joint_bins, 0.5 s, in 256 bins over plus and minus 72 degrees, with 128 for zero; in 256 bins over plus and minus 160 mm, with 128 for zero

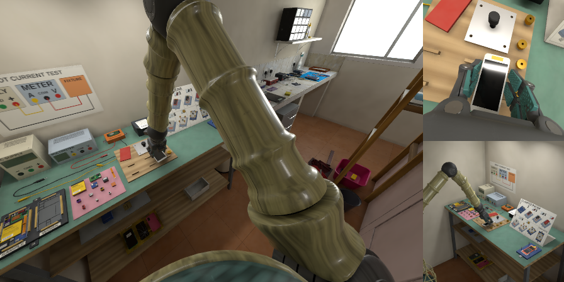R joints 135 -4 8 106 56 3 123, 834 -102 55, 49 8 -87, 15 -99 0, 56. Torso joints 595. Base. Camera 125 -45 635, 67 -40 -62, -51 -86 0

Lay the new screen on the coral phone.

134 133 114 126 125 113 123 110 128 128 128 128
